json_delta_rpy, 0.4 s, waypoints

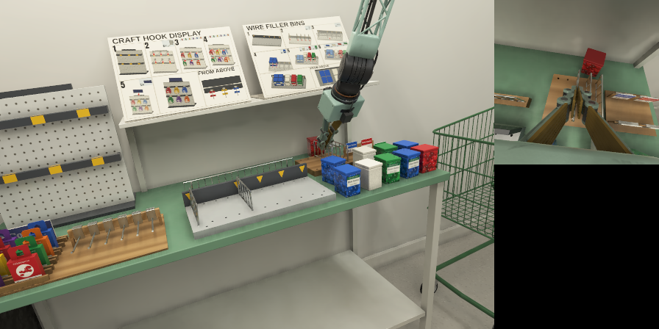R 815 376 96, 58 0 -82, 1 -100 0, 2. Base. Camera -180 981 425, 91 -26 -32, -31 -94 -12

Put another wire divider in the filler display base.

{"arm": {"position": {"x": -1.1, "y": 0.4, "z": 45.8}, "rotation": {"roll": 0.0, "pitch": 0.2, "yaw": 0.0}, "grip": 0.00}, "base": {"forward": 0.1, "left": 0.0, "turn_left": 0.0}}
